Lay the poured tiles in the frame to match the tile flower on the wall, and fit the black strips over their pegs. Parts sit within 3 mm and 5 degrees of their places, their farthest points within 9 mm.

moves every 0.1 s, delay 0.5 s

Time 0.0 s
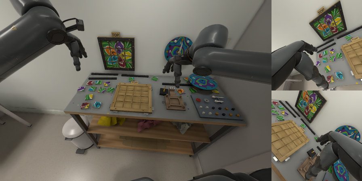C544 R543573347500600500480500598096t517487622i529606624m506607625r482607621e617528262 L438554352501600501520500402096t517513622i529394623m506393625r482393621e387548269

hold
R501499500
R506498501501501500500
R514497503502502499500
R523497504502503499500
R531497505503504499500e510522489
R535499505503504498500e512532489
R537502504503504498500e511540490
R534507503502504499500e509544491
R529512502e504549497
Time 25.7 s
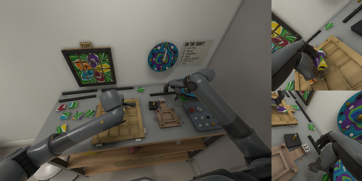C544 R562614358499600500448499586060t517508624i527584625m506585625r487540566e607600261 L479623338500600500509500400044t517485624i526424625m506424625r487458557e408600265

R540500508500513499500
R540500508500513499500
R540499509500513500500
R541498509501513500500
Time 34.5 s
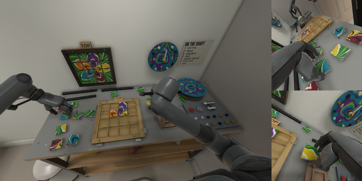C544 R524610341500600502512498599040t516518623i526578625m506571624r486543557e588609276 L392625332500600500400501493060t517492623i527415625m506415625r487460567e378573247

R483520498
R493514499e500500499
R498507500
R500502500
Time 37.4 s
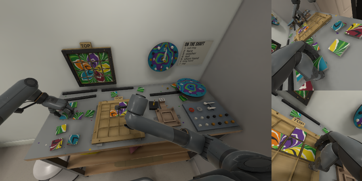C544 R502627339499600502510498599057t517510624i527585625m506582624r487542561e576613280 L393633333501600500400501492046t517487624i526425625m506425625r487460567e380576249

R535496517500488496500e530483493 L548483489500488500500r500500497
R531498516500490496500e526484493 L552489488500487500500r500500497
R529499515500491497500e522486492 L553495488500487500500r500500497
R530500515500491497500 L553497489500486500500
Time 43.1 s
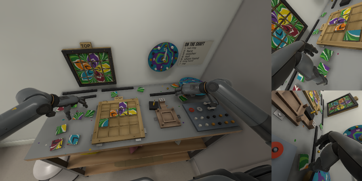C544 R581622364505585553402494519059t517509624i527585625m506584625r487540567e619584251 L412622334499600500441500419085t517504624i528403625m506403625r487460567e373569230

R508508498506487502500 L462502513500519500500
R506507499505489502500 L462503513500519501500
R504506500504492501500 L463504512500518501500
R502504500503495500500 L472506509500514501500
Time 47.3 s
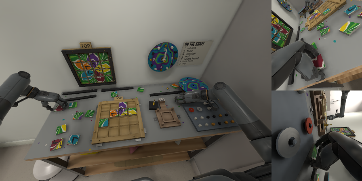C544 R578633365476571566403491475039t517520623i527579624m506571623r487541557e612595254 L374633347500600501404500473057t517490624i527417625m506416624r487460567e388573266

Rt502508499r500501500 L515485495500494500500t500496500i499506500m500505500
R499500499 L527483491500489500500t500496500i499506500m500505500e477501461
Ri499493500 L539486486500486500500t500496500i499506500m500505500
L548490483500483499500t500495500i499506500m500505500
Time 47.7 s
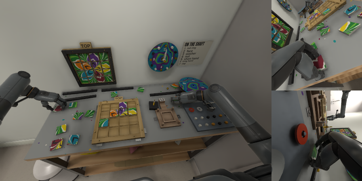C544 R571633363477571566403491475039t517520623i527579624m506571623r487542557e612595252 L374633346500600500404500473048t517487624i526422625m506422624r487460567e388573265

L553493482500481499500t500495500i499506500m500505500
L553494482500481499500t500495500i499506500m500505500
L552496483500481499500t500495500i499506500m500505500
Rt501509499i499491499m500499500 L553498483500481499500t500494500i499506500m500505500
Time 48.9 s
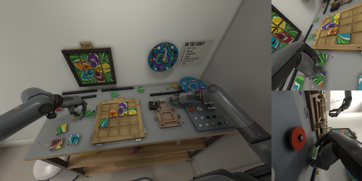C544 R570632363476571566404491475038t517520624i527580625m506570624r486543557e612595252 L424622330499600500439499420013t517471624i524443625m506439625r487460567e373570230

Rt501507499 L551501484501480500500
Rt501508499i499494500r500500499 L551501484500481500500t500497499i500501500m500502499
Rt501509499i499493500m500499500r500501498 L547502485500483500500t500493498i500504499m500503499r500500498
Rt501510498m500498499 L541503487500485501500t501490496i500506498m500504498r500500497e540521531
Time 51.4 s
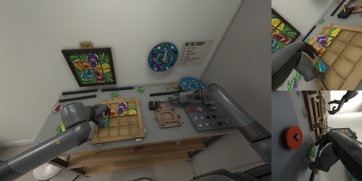C544 R570631363477574563404491475060t516510624i527590625m506583625r487541562e614592256 L452622321500600500470500404059t517491624i527416625m506416625r487460567e378583234

R500495503483497492500 L448501516500520500500
R499495503483497492500 L449500516500519500500
R499496503483498492500 L450501516500519500500
R499497503484498492500 L449501517500520500500
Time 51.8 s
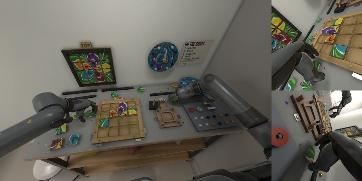C544 R570628363483589541404495472059t516509624i527585625m506584625r487540566e613585269 L429622328500600500444500417059t517491624i527416625m506416625r487460567e373568230

R499497503488498493500 L448502517500520500500
R499498502493499496500 L449503517500519501500
R500499501496499498500 L453504515500517501500
L460503513500515501500
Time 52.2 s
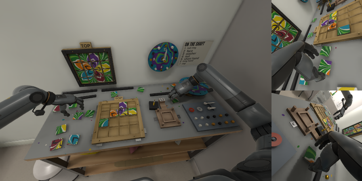C544 R570626364492598516405498469059t516509624i527585625m506584625r487540567e608581283 L406622336499600500423499436059t517491624i527416625m506416625r487460567e374569236

L472504510500511501500
L483505505499506502500
L492504501499502502500
hold
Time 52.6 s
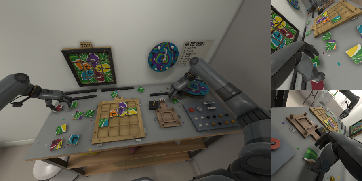C544 R570625364500600501406500467059t516509624i527585625m506584625r487540567e604579289 L387623342500600500409500458059t517491624i527416625m506416625r487460567e378571248

L499500500
hold
hold
R499508499500501500500 L500507500501501500500
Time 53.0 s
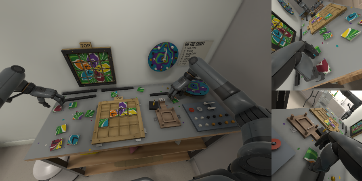C544 R570625364501600499406500466059t516509624i527585625m506584625r487540567e603579290 L374625346500600500403500474059t517491624i527416625m506416625r487460567e387569265

R497514498500501501500 L500514500501501499500
R497516498500501501500 L500516500
R498514499 L500513500
R499510499 L500508500
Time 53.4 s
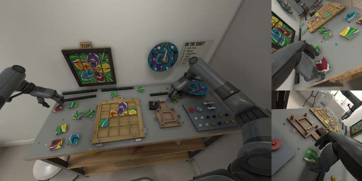C544 R570625364501600499406500466059t516509624i527585625m506584625r487540567e603579290 L373625347499600500403499474059t517491624i527416625m506416625r487460567e387569266

R500506500 L500503500
R500503500 L505500501
L509501502
L506502502
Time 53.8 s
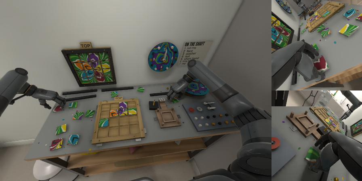C544 R569631363500600499405499468059t516509624i527585625m506584625r487540567e603582289 L373631347501600500403501475059t517491624i527416625m506416625r487460567e389571267

Rm500501500 L502503501
hold
hold
Lt500497500i500502500m500503500
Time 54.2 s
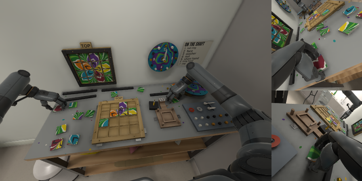C544 R569633364500600500405500468059t517509623i527585625m506584625r487540567e603582289 L375632347500600501403500475059t517491624i527416625m506416625r487460567e389572267

Lt500495500i500504500m500505500
Rt501500500 Lt500495500
Lt500495500i500504500m500505500
Lt500496500i500505500m500505500
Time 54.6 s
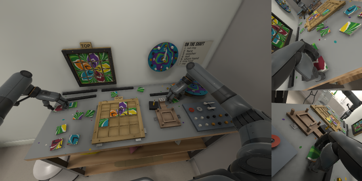C544 R569633364500600500405500468059t517509623i527585625m506585625r487540567e603582289 L376633347500600501403501475059t517491624i527416625m506416624r487460567e389572267

Lt500496500m500505500
Lt500496500i500505500m500505500
Ri500499499 Lt500501500i500505500m500499500
L500500500i499506500m500499500
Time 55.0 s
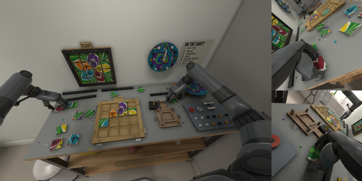C544 R569633364500600500405500468059t517509623i527585625m506585624r487540567e602582289 L376633347501600501403501475052t517488624i527418625m506421625r487460567e389572267

L500498501i499506500
Ri500501500 L500494500t500499500i500501500m500501500
Ri500501501 L504489499500499500500t501493499i500501499m500503499r500500499
Rt500500501 L515485495500494500500t501488499i500503499m500505499r500500497e482499474
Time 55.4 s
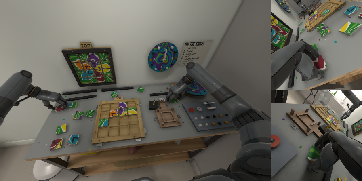C544 R569633364500600500405500468059t517509623i527585625m506585624r487540567e602582289 L376633347501600501403501475047t517486624i526422625m506424625r487460567e389572267

L527483491500490500500t501487499i500505499m500505499
L538486486500486500500t501490499i500506499r500500497
R501503499 L547489483500482500500t501490499i499509499m500503500r500500497
L552492482500481499500r500500497
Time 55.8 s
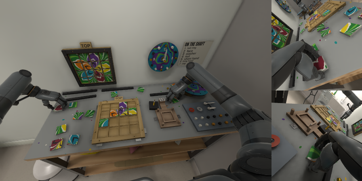C544 R569633364500600500405500468059t517509623i527585624m506585624r487540567e603582289 L377630347500600500403500474047t517487624i526424625m506424625r487460567e388572265

L553494482500481499500m500503499r500500497
L552497482500481499500r500500497
Rt500500499 L552498482500480499500
L552498483500481500500t501489499r500499497
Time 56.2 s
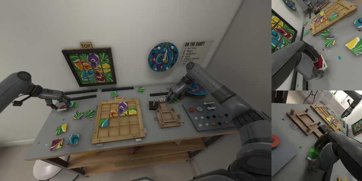C544 R569633364500600500405500468060t517509624i527585625m506585625r487540567e603582289 L392624342499600501411499455042t517484623i526423625m506427624r487460563e378572246

L552498483500481500500
L552499482500481499500
L552499483500481499500r500499499
Ri500499500m500499500 L552500483500480499500
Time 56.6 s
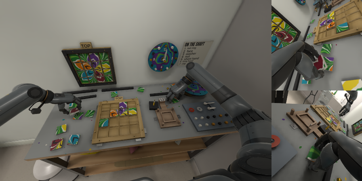C544 R569633364500600500405500468059t517509624i527585625m506585625r487540567e603582289 L414622334499600501428500431042t516484624i526424625m506427624r487460559e373568233

L551499484500480500500
L550500484500480500500
L550500484501480500500
L550500484501481500500
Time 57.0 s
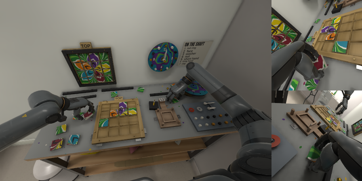C544 R569633364500600500405500468060t517509623i527585625m506585624r487540567e603582289 L433622327499600500446500416042t516484624i526424625m506427624r487459557e373569230

L550501484500481500500
Ri500499499 L547502485500482501500e541530537
L542503486500484501500
Rt501500501 L531503489500489500500
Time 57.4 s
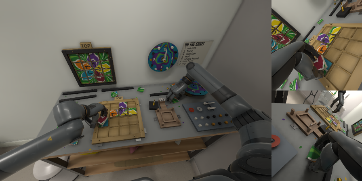C544 R569633364500600500405500468060t517509623i527585625m506585624r487540567e603582289 L458622318500600500478500403042t516484624i526424625m506427624r487458557e382589239

L519503493500493500500
Ri500501501 L509503497
hold
hold
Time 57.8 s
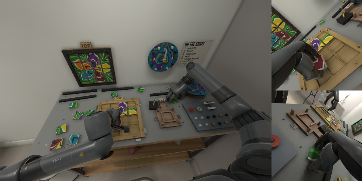C544 R569633364500600500405500468059t517509623i527584624m506585624r487540567e603582289 L477622312500600501502501400042t516484624i526424625m506427624r487458557e395600250

hold
L501502501499499506500
L502505502499498511500
L503508502499498512500
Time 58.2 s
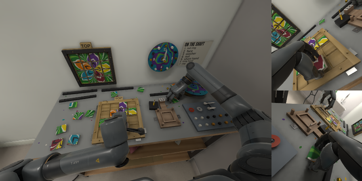C544 R569633364500600500405500468059t517509624i527584624m506584624r487540567e603582289 L484624309500600501511501401042t516484624i526424625m506427624r487458557e405605256

Rt500504500i500498500m500498500r500500499 L502509502499499510500
Rt500508500i500496500m500496500r500500497 L501508501
Rt500499500i500500499m500501500r500500501 L501506500500500502500t503489499r500499500
Rt500499499i500501500r500500501 L500503501
Rt500498499 L500501501
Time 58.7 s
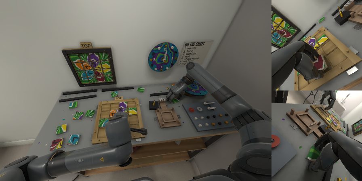C544 R569633364500600500405500468059t517509624i527585625m506584624r487540567e603582289 L484625310490599500513501401042t516484624i526424625m506427624r487458557e410605261

hold
Rt501499500
Rt501504500i500498500m500497500 Lt500492499i499507499m500502500
Rt500506500i500495500m500495500 Lt500497500i500502500m500501500
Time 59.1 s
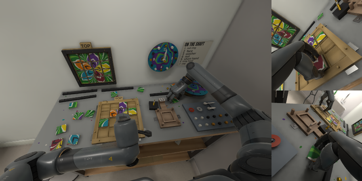C544 R569633364501600500405501468055t516510624i527582625m506582625r487540565e603582289 L484628310483598499513501401042t516484624i526424625m506427624r487458557e412605262

Lt500501500i500499500m500499500
Rm500495500 Lt500501500i500499500m500498500
R500502500t500505500i500495500m500495500 Lt500502500i500498500m500497500
Rt501505500i500495500m500495500 Lt500502500i500498500m500497500
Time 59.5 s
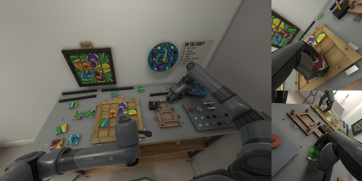C544 R569633364500600500405500468058t516509623i527584625m506584624r487540567e603582289 L484628310482598499513501401042t517484624i526424625m506427624r486457557e412605262

Rt501505500i500495500m500495500 L500499501t500505500i501494500m500493500r500501502
Rt501500500i499495500m500501500 L497494502t500505500i501493500m500491501r500501505
Ri499495500m500501500 L492488504500499499500r500501505
R500501500i499494500 L477487511500498498500i500498500r500501506e482491496
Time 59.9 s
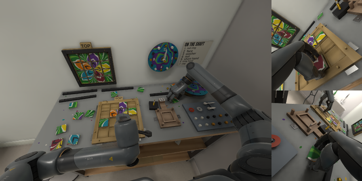C544 R569633364500600500405500468050t516513623i527580625m506578624r487540567e603582289 L484629310482598499513501401045t517486624i526422625m506426624r486457557e412605262

R500498500t500504500i500498499m500497499 L462490518500498498500r500501505
R500492500t500509500i500497499m500495499r500500498 L454493522500498498500r500501504
R498483500t501514499i500496499m500494499r500500497 L451495523500498497500
R493469499500503500500t501512499 L450496523500498497500r500500501
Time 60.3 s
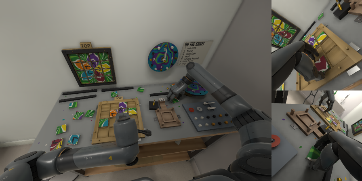C544 R569633364500600500405500468047t517513623i526576625m506577625r487540567e602582289 L483626311483599499514501401058t517491624i527416625m506417625r487458561e411605262

R486460498500507500500i500494499m500494499r500500497e509486497 L450497522501498498500
R473466495500512500500r500500497 L450499523501497498500
R462477494500517500500 L450500523501497497500
R457486494500519501500r500500497 L450500523501498497500e481483482
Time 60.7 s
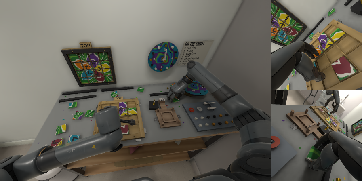C544 R569629363500600499405500468045t517514624i526576625m506575624r487540565e603581289 L464622320487599498517500401059t517492624i527415625m506416625r487460566e397599255

R457490494500519501500 L450500523501498498500e484483485
R457493494499520501500 L450500524501497498500e488486488
R457495494500520500500r500501498 L450501523501497497500
R456496494500519500500 L451502523501498497500
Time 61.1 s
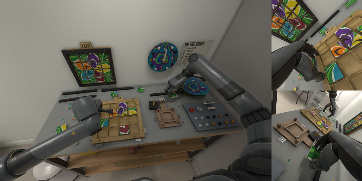C544 R558615362500600500401500485044t517515624i526575624m506575625r487540561e607578287 L442622330491600498520500402060t517492624i527415625m506416625r487459566e387593245

R456496494500519501500 L451503523501498498500
R457497494500519501500r500501498 L452504523501497498500
R458499494500519500500 L456504521501497498500
R457499494500519500500 L468505515
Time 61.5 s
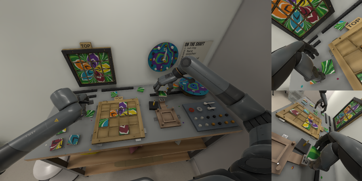C544 R541612360500600499401500511044t517514624i526575624m506575625r487540559e607579285 L423622339494600499523500403060t517492624i527415625m506416625r487459566e382587241

R456499494501519500500 L480506509501499499500
R457500494501520500500 L491504504
R457500494500520501500
R458501494500519500500
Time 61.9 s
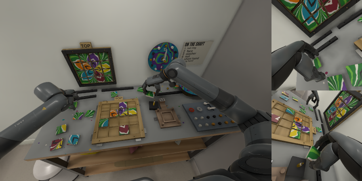C544 R520611358500600500409500542044t517514624i526575624m506575625r487542557e604582288 L400623350499600499527500404060t517492624i527415625m506416625r487459566e380584240

R458502494500519500500
R457502494500519500500
R456503494500519500500
R456504494501519500500
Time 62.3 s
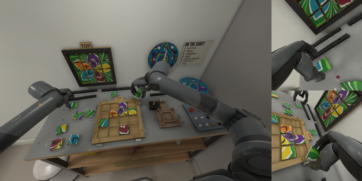C544 R501611356500600500425500567044t517514624i526575624m506575625r487542556e593588295 L395625353500600500528500404060t517492624i527415625m506416625r487459566e380584241

R457504494501520500500
R458506494500519500500
R457509494500519500500
R459514494500518500500
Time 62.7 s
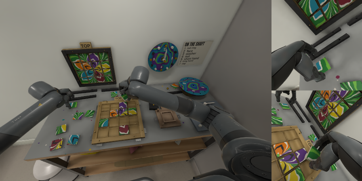C544 R482613353500600500447500585044t517514624i526575624m506575625r487542556e575593302 L395625353500600500528500404060t517492624i527415625m506416625r487459566e380584241

R463518495500516500500
R478520497500510500500
R493518499e494502498
R501512500
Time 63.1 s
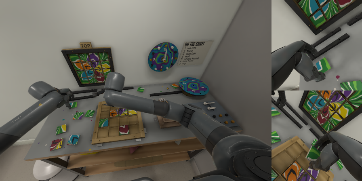C544 R463616351501600500475500597044t517514624i526575624m506575625r487542556e553594305 L395625353500600500528500404060t517492624i527415625m506416625r487459566e380584241

hold
hold
hold
R499506498500499500500 L501508500501500500500
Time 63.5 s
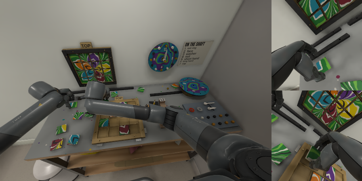C544 R453624350501600500491500600044t517514624i526575624m506575625r487542556e541595304 L395625353500600500528500404060t517492624i527415625m506416625r487459566e381584241

R498513498 L502515501
R499512499500499500500 L501516501501500500500
R499506499 L500514500
R500502499 L501510499
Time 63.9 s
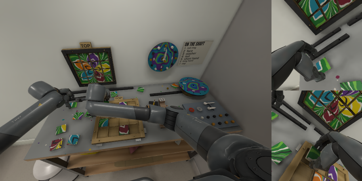C544 R453625350501600500490500600044t517514624i526575624m506575625r487542556e541595304 L395625353500600500528500404060t517492624i527415625m506416625r487459566e380584241

L501506500
L500503500
L500503500t500499500
Lt500497500m500501500
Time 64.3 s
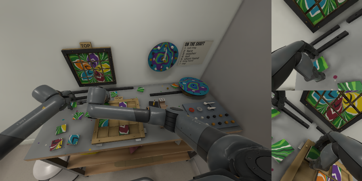C544 R452629349501600500489500599044t517514624i526575624m506575624r487542556e541597303 L395631353500600501528502404060t517492624i527415625m506416625r487459566e381586240

Lt500493500i500502500m500503499r500500498
Rt500509499i500496500m500496499r500501500 Lt501490500i500504500m500506499r500500497
R500500501t500503500i500499500m500499500 Lt501489499
R500500502t500499500i500501500m500501500r500499500 L499502500t501488499i500504499m500505499r500500497
Rt500499500i500501500m500501500r500499500 Lt501489499i500505499m500505499r500500497
Rt500498500i500502500m500503500 Lt500491499i500506499m500506499
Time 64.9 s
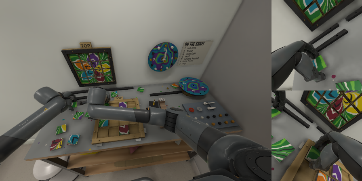C544 R452629349501600500489500599044t517514624i526575624m506575624r487542556e541597303 L395632353500600502528502404060t517492624i527415625m506416625r487459566e382587240

Rt500498500i500503500m500504500 Lt500491499m500506500r500500497
R500500501t500495500i501507500m500509500r500500502 Lt500490499i500504500
R500497501t500497500i501507500m500512500r500499505 Li500504500r500499497
R501494501m500513501r500499505 Lm500506499
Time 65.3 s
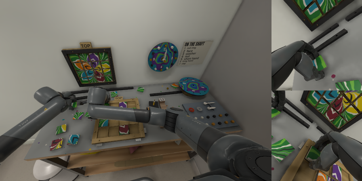C544 R452629349501600500489500599046t516513624i526576625m506575624r486543556e541597303 L395632353500600501528501404048t517485623i527419625m506421624r487459563e382587240

R506489503501499500500m500512501r500499506 L500500500t500489499i500504500r500499498e498496500
R512487505501498499500r500500506 L500498500
R524489509500497497500m500498500 L501492499
R535493512500496495500m500495500r500500503 L506484496501503500500r500499499
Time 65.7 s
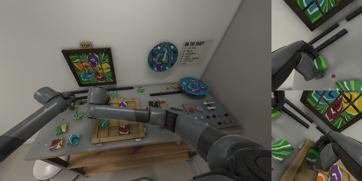C544 R452629349501600500489500599053t516509624i527581625m506577624r487542557e541597303 L395632353500600501528501404045t517484623i526422624m506423624r487459559e381587240

R543498514501495494500e534496504 L517480487500509500500
R545501514502495493500e537495502 L529480477500514500500
R544502514503495492500e535495500 L536484472500517500500
R543501514503495492500e534494498 L538490470499519500500
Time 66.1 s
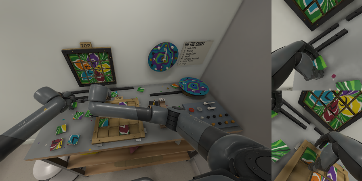C544 R456624351502600501487499599062t516508624i527584625m506590625r487540565e546596304 L395632353500600501528501404044t517484623i526422625m506423624r487458557e381586240

R543500515503494492500e534493497 L538494470499520500500
R544500516504494492500e534491496 L539496470499520500500
R543499516505495492500 L539498470499519500500
R542498515505495492500 L539498471499519499500
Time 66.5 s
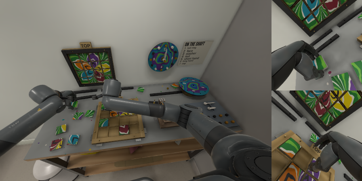C544 R475623357511599503480499598060t516508624i527584625m506585625r487540567e561594305 L404624346500600502513502401044t517484623i526422625m506423625r486457556e377581234

R543498515505495492500 L539499470499520499500
R545498516505495493500 L539500470499520500500
R548499517505495493500e535484487 L538501470499519500500
R548499517505496494500e533482486 L537501472499518500500
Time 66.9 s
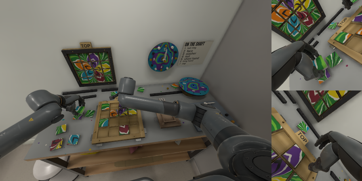C544 R492623363521597509472497596060t516508624i527584625m506585625r487540567e573591304 L419622334499600502487502401044t517484623i526422625m506423625r486457556e375578228

R536499512503497496500 L527501480499514500500
R523500508502498497500 L517501487500509499500e503507500
R516500506 L512502491500506499500e507522496
R515500505501500499500 L513501492500506500500e523554493
